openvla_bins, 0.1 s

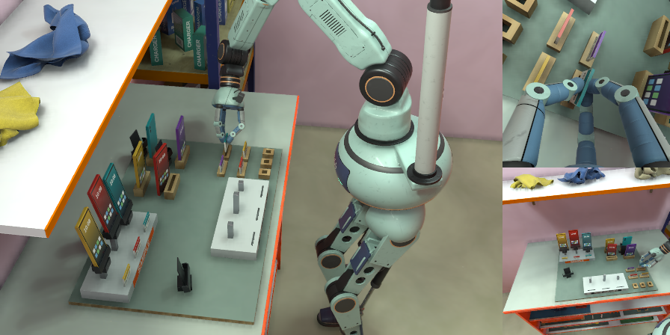R -77 -85 1936, -9 100 -1, -99 -9 11, 0, tips 0 -11 145, 5 3 145, -5 2 145. Base. Camera 1231, 0 -77 -63

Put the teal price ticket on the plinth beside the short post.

134 130 115 129 129 129 66 128 128 128 128 128 128 128 128 128 128 128 128
